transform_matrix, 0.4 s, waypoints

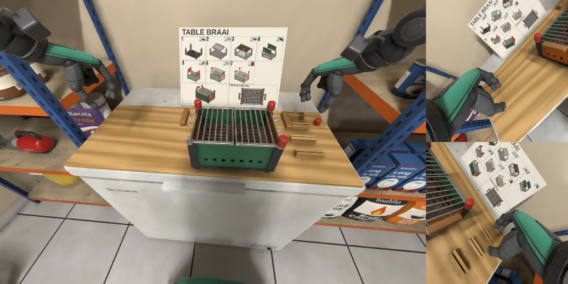R 579 -234 155, 1 -4 -100, 91 42 -1, 46, tips 15 16 125, 24 77 125, 6 77 125, -10 40 66, -21 39 59. L 497 326 194, -1 0 -100, -96 27 1, 36, tips 15 -21 125, 24 -72 125, 6 -73 126, -10 -40 66, -22 -39 60. Base. Head 5 36. Camera 162 8 403, 69 8 -72, 9 -100 -2
right matrix: -0.422 0.907 0.007 0.579 0.906 0.422 -0.035 -0.234 -0.035 -0.008 -0.999 0.155; gripper: 0.046; thumb: 0.015 0.016 0.125; index: 0.024 0.077 0.125; middle: 0.006 0.077 0.125; ring: -0.010 0.040 0.066; little: -0.021 0.039 0.059
left matrix: -0.265 -0.964 -0.011 0.497 -0.964 0.265 -0.003 0.326 0.006 0.009 -1.000 0.194; gripper: 0.036; thumb: 0.015 -0.021 0.125; index: 0.024 -0.072 0.125; middle: 0.006 -0.073 0.126; ring: -0.010 -0.040 0.066; little: -0.022 -0.039 0.060
base: 0.000 0.000 0.000
head: 0.094 0.625

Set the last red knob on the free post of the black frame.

right matrix: -0.354 0.935 0.006 0.663 0.935 0.354 -0.003 -0.326 -0.005 0.004 -1.000 0.068; thumb: 0.015 0.016 0.124
left ring: -0.010 -0.040 0.065; little: -0.021 -0.039 0.060
